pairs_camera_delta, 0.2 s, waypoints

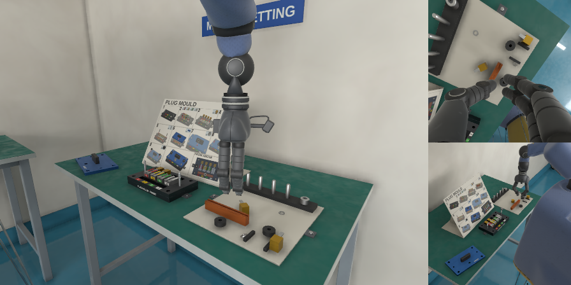R 47 98 587, 0 97 24, -25 23 -94, 11, tips 0 -18 177, 15 17 178, -15 16 178. Base. Camera 1136, -1 -97 -26

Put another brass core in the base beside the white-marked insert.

position x=+27 y=+12 z=-35 rotation rx=+0.2 ry=-17.3 rz=-4.9 grip=-1 thumb thumb_x=+0 thumb_y=+0 thumb_z=+0 index index_x=+0 index_y=-1 index_z=+0 middle middle_x=+0 middle_y=+0 middle_z=+0
